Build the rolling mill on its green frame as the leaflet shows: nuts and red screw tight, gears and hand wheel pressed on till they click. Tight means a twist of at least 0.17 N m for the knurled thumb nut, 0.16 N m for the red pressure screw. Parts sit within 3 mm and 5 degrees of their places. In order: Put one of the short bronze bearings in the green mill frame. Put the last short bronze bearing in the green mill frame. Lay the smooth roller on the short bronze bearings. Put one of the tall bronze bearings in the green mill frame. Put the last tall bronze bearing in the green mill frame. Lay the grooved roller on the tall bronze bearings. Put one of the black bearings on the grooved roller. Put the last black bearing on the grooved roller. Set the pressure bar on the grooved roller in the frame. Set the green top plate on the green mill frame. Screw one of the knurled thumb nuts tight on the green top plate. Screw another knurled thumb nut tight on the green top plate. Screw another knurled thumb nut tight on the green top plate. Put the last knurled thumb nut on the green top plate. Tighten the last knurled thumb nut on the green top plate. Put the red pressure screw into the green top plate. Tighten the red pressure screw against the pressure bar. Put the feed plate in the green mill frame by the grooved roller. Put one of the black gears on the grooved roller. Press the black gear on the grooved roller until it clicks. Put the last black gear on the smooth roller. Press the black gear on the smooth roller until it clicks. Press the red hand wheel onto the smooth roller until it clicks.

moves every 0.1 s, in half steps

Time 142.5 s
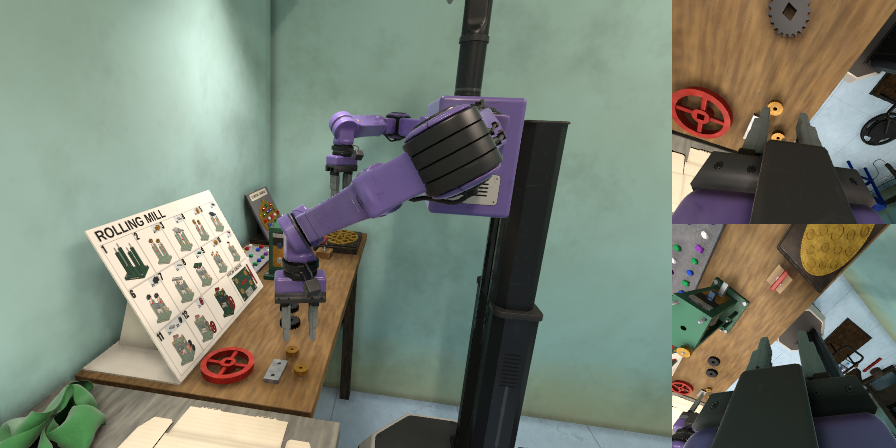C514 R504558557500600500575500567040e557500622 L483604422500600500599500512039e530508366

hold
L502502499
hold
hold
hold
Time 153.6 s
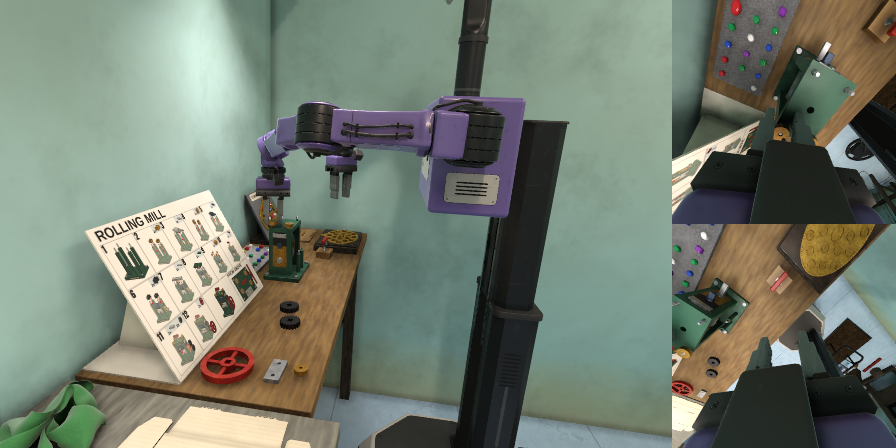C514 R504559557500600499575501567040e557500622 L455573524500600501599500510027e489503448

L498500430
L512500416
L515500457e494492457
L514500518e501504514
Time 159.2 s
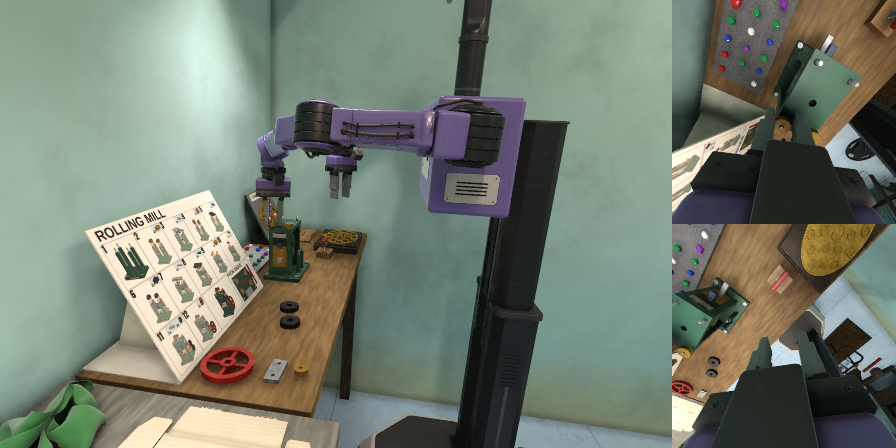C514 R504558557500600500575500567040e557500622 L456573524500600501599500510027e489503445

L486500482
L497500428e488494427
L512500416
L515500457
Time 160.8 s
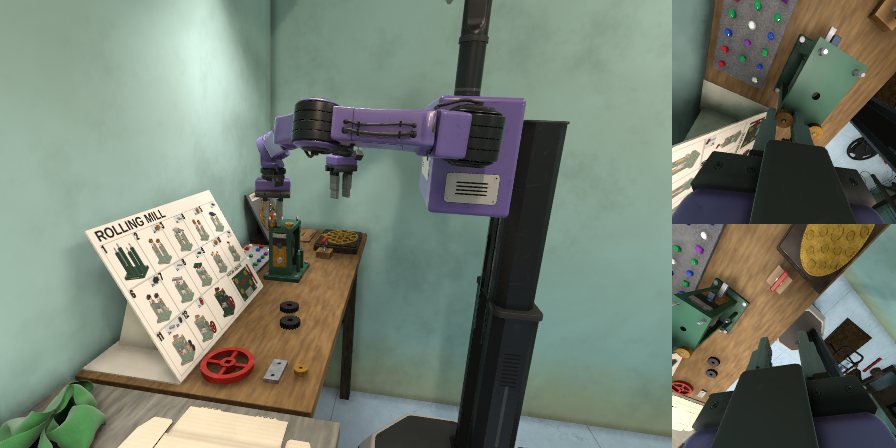C514 R504558557500600499575501567040e557500622 L456573519500600501600500510022e488502442

L499500503500534500500
L499500503502562499500e499516498
L499500503501582502500
L501500502501576502500
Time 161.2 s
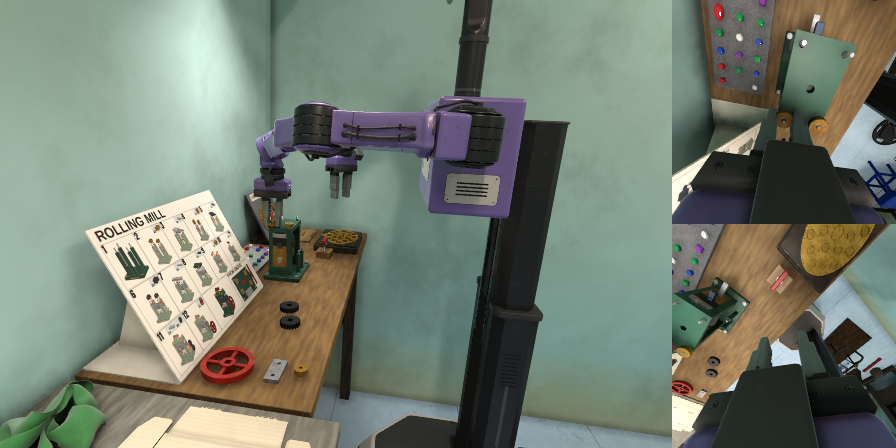C514 R504558557500600500575500567040e557501622 L456573519500600501598500479022e488504442

L501500502501562502500
L500500500500488500500e498500501
hold
hold
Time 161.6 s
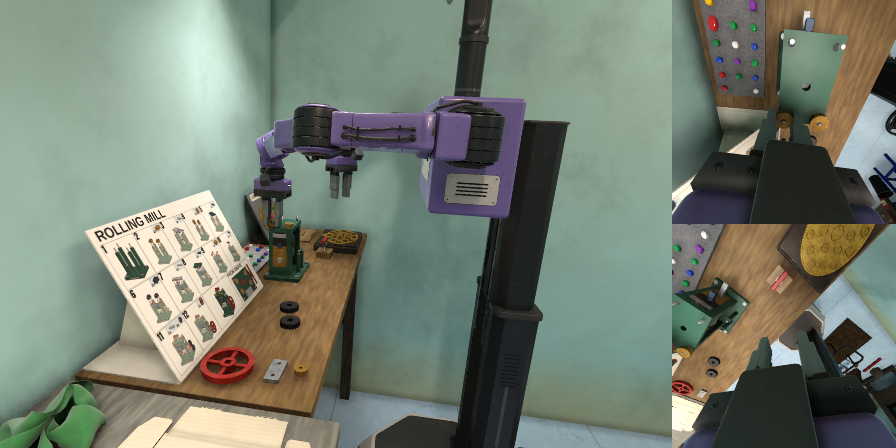C514 R505558557500600500575500567040e557501622 L456573519500600501597501475022e488505442

hold
hold
L500500500500506500500
L500500500500516500500
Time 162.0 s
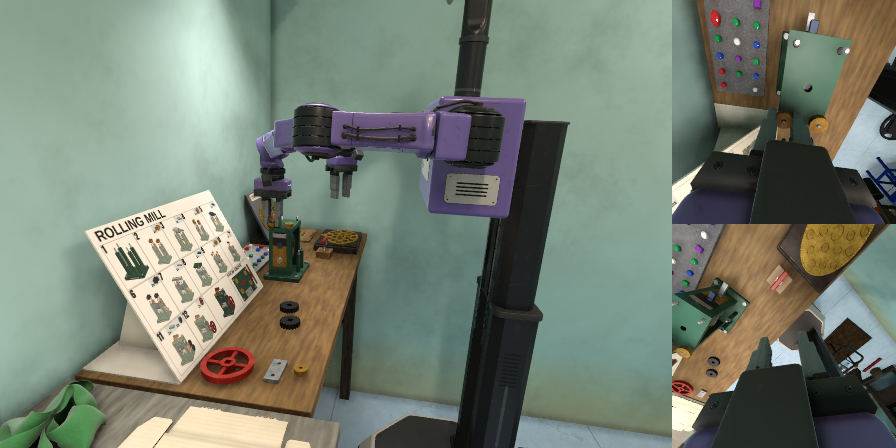C514 R505558557500600500575500567040e557501622 L456573519500600501598501478022e488504442

L500500500500524500500
L500500500500528500500
L500500500500524500500
hold
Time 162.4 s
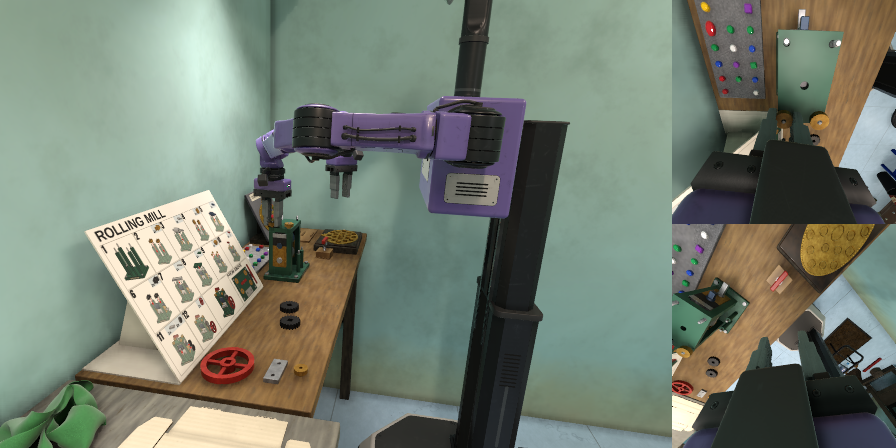C514 R505558557500600500575500567040e557501622 L456573519500600501594500467022e488505442

hold
hold
hold
L500500500500500500511
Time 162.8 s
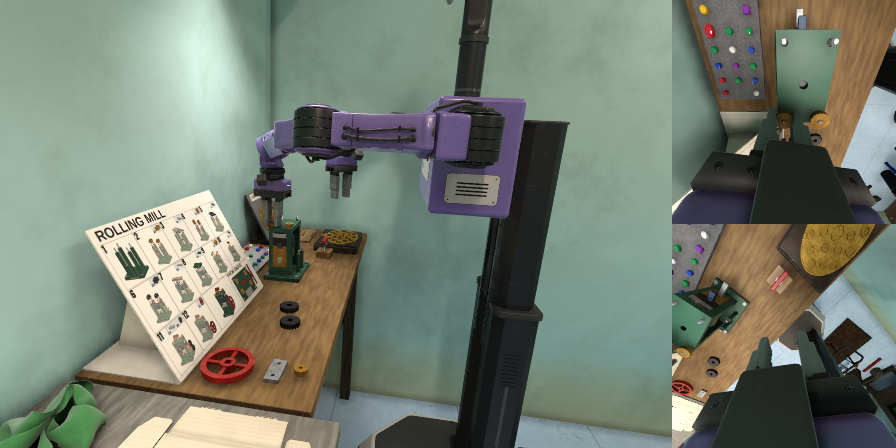C514 R504558557500600500575500567040e557501622 L456573519500600501594500465023e488505442

L499496498500496500500
L500480496500494500500
L501464487500490500500
L504466451500476500500e496474446
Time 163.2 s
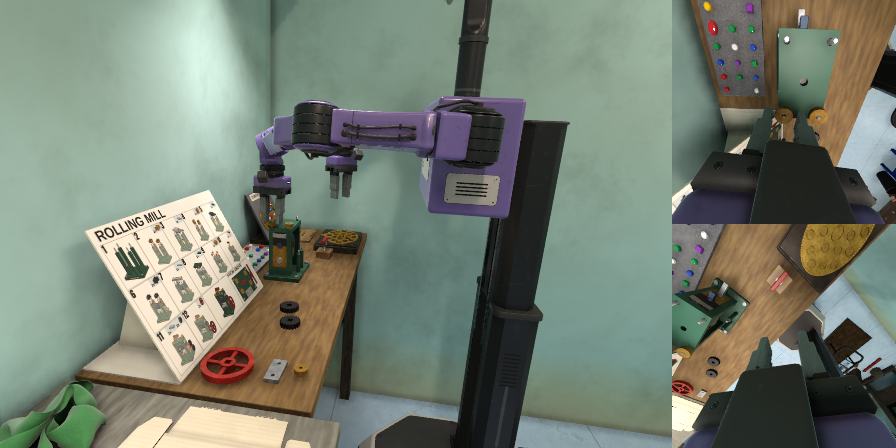C514 R504558557500600500575500567040e557501622 L456571519500600501595500468033e488503441

L509480410500456500500e496474405
L512500373500440500500e501478373
L515514354499430498503e510480363
L521522347499426498500e520484361
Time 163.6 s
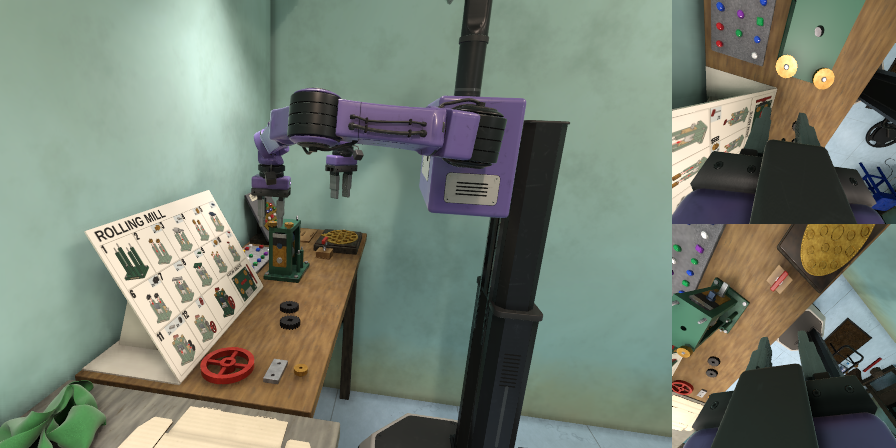C514 R504558557500600500575501567040e557500622 L457570500499600501600501499036e488499425

L525528348499426498500e530484365
L531532350499426498500e539490370
L536536352499426498500e548496373
L541540354499424496500e555502379
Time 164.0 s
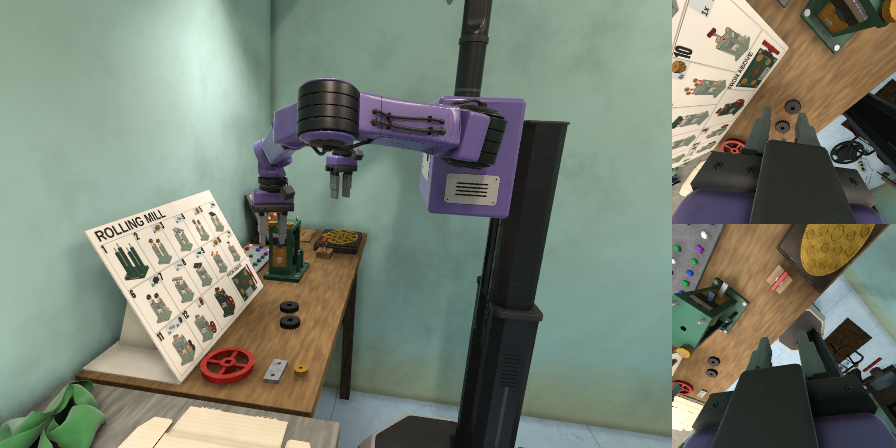C514 R504558557500600499575501567040e557501622 L462575477499600501593501538036e493498404

L546544357499424498500e563508387
L549548358499424498500e573512387
L554550360499426498503e582518392
L555550362499426498500e590518397
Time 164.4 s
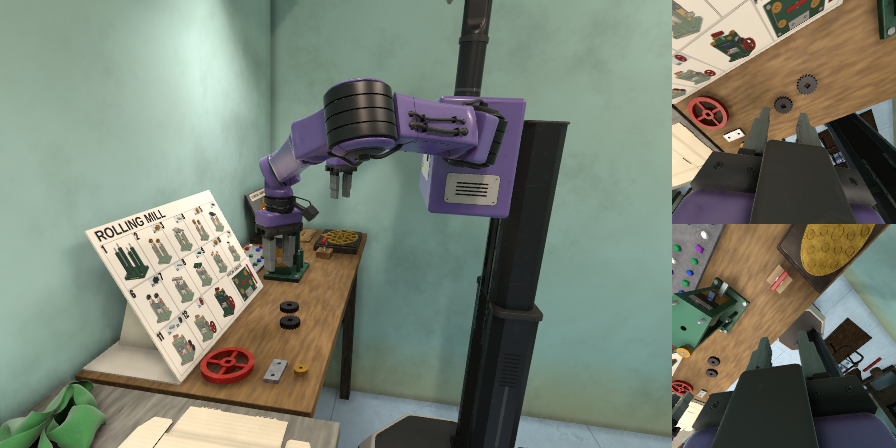C514 R504558557500600500575500567040e557500622 L468581457499600501574500568039e504499386

L555550362499426498500e601524402
L555550362499426498500e608530410
L553550363499426498500
L555550362499426498500
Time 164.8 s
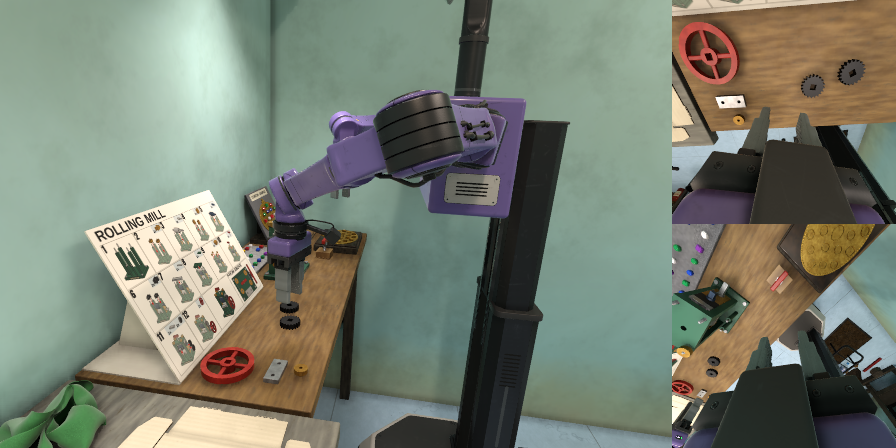C514 R504558557500600500575501567040e557501622 L477590433499600501537500593039e521503371

L554550365499426498500
L553552367499428498500
L549554375497432499500
L538558405497450499500
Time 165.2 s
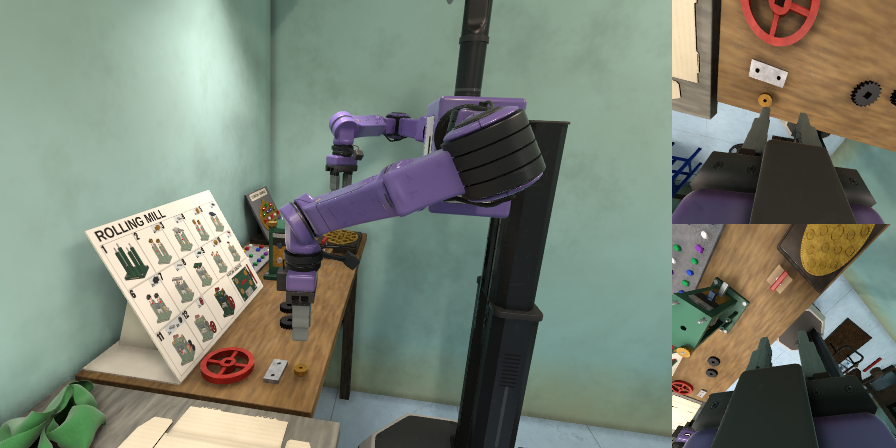C514 R505558557500600500575501567040e557500622 L484597415500600501503499600039e540507362

L523558439497468499500
L512544470
hold
L503510497500498500500
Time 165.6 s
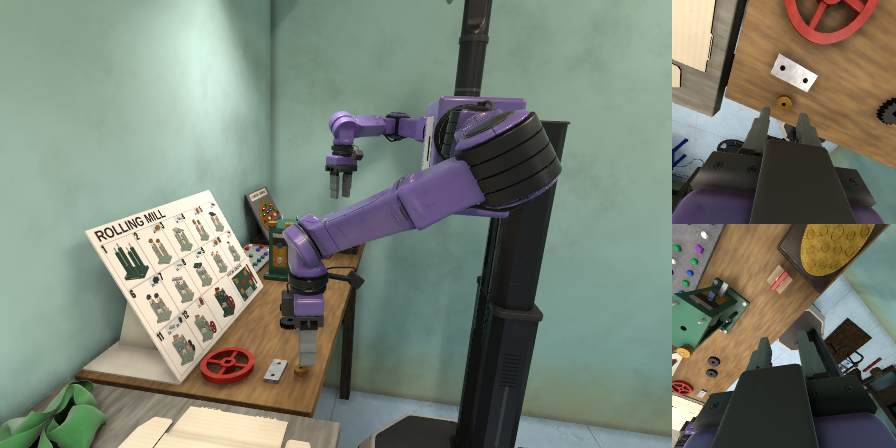C514 R504558557500600500575500567040e557500622 L487605407501600500489500599039e544509361

hold
L500500500
hold
hold
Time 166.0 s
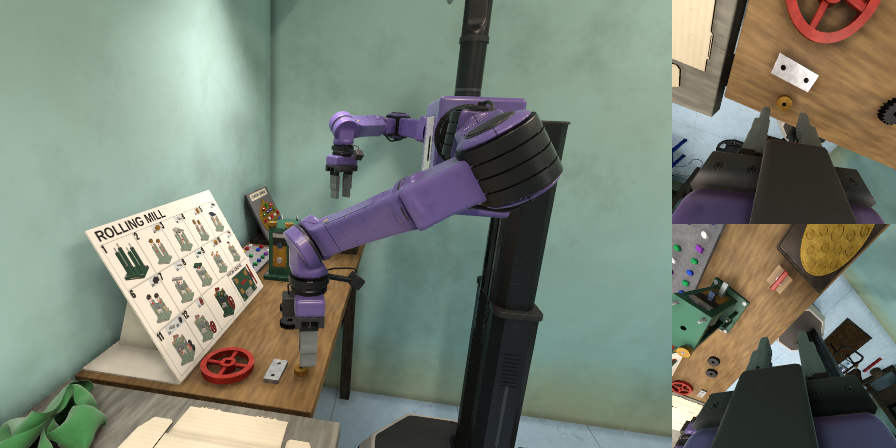C514 R505558557500600500575500567040e557500622 L488605407500600500489500599039e544509361

hold
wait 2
L495508498
L488516496500502500500
L483528496
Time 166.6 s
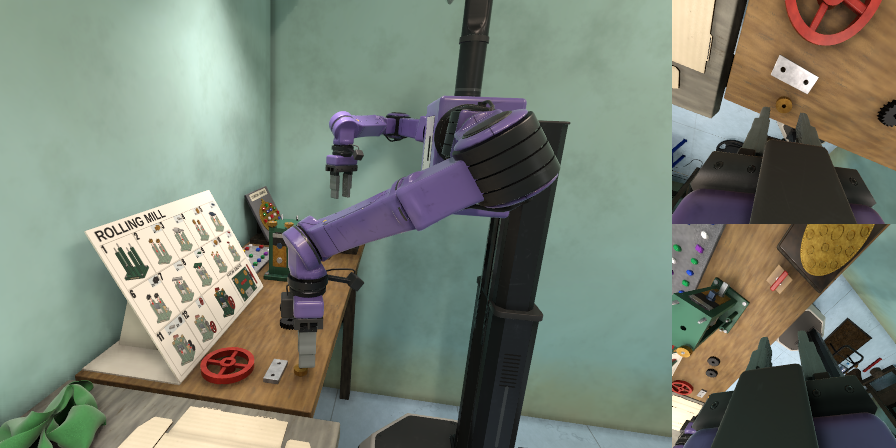C514 R505558557500600500575500567040e557500622 L487605407500600500489500599039e543508361

L483534496501504502500
L488536498
L495534498
L500524500
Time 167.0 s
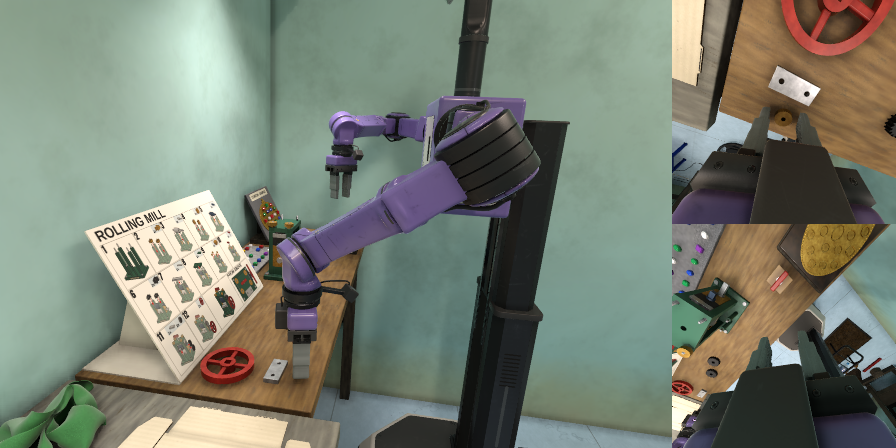C514 R504558557500600500575500567040e557500622 L485611406500600500491500600039e539508363

hold
L500504500
hold
hold
L500500500500500500472
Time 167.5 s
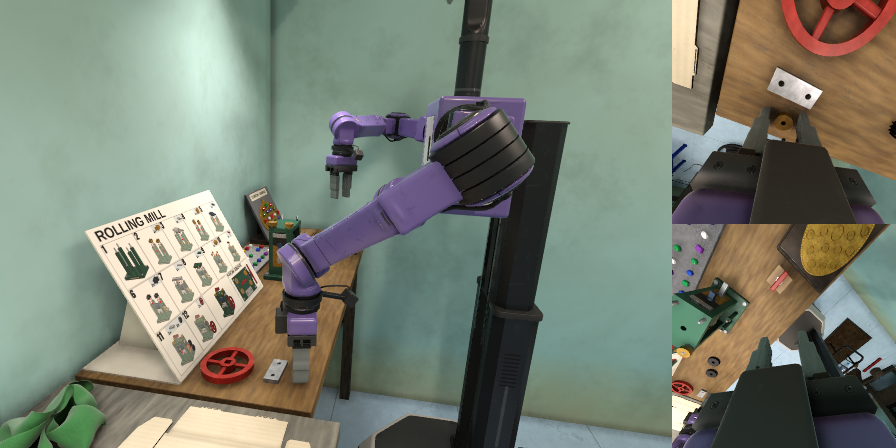C514 R504558557500600500575500567040e557500622 L485613406499600500491500600039e538508363

hold
hold
hold
hold
hold
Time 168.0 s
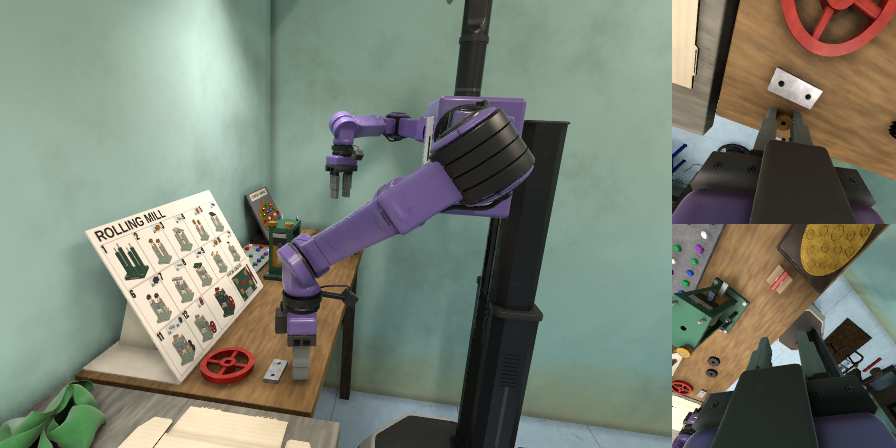C514 R504558557500600500575500567040e557500622 L485613406500600500491500600022e538508363

L501480502
L499458509
L498436538501502502500
L497426572500504500500
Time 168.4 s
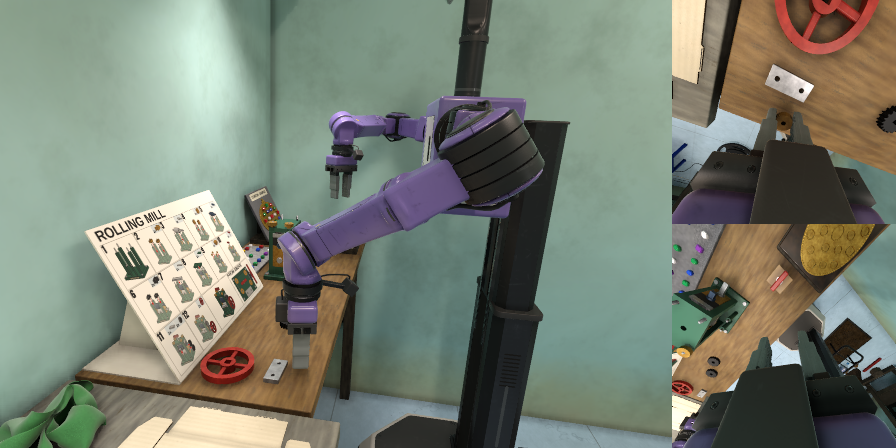C514 R504558557500600500575500567040e557500622 L484606409499600501491499600022e540508362

L497426605500506500500
L496430624498508501500
L494434636500508500500e408478539
L496438641500508500500e400476546
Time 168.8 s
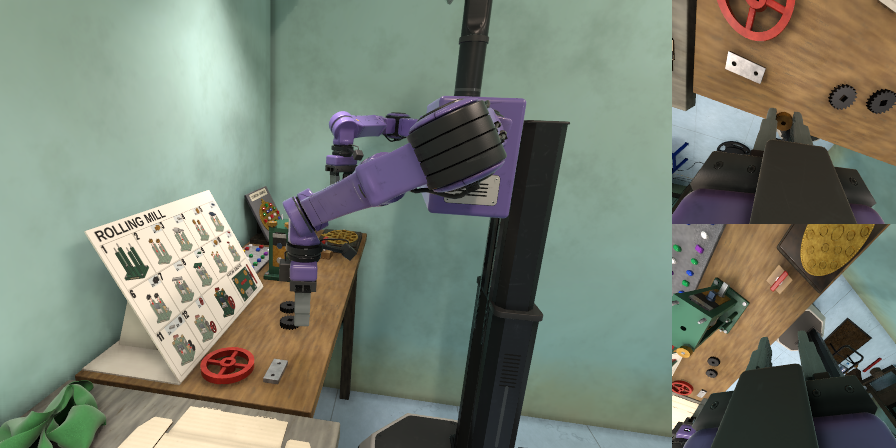C514 R504558557500600500575500567040e557500622 L483595428499600500495500600022e531506365

L496438641500508500500e393472562
L499438643500510500500e394468570
L499438643500510500500e395464583
L497438643502508499500e401460593
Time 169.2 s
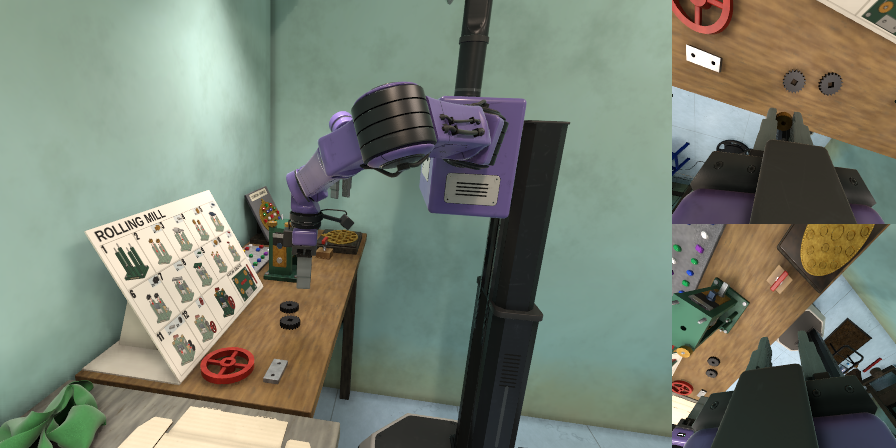C514 R504558557500600500575500567040e557501622 L483586450499600499500501600022e514501376

L497436643502508499500e407458606
L497436643502508499500e416460609
L497436643502508499500e426460616
L497436643502508499500e436460620
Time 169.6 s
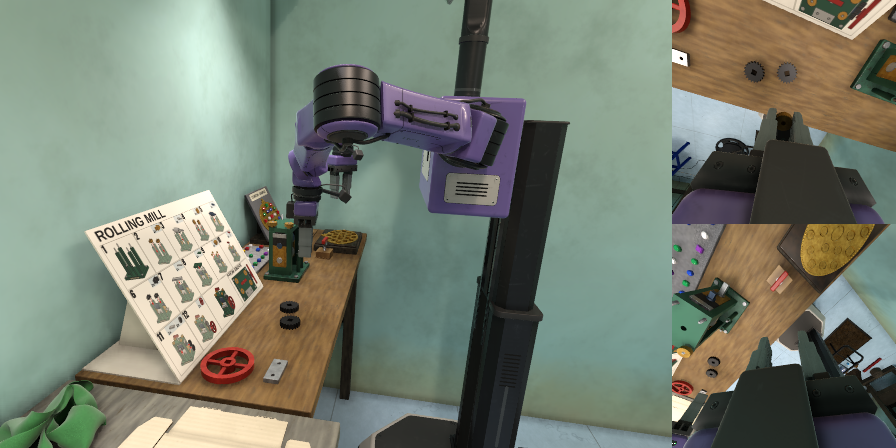C514 R504558557500600500575500567040e557500622 L482576473499600500504500600022e500494392

L495438644502508499500e446462625
L495440644502510499500e456466627
L491446646501510502500e465474633
L488452647501510502500e473480633
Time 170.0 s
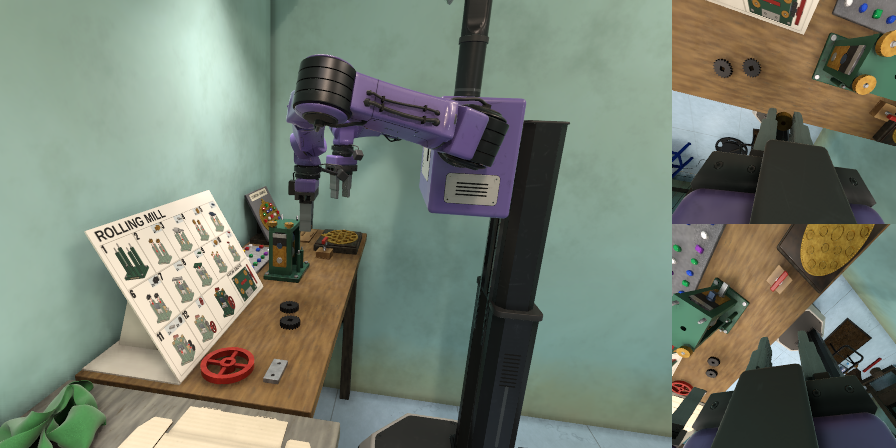C514 R504558557500600500575500567040e557501622 L481567495499600499509501600022e492489412

L480464650503508501500e480496639
L474474650503508501500e489506640
L468486651503508501500e497518643
L465496650503508501500e507528646
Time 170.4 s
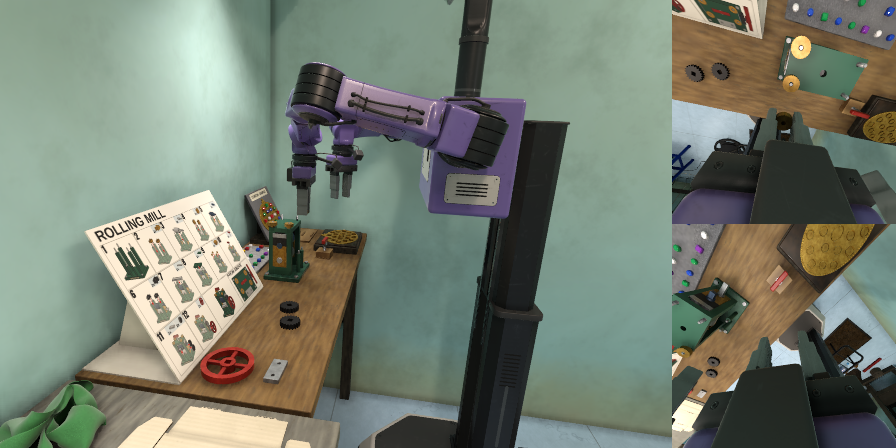C514 R504558557500600500575500567040e557501622 L477563518500600499513501599022e489488435

L463506644503508501500e517538644
L464514631503508501500e525544634
L473526595e523544601
L482536557
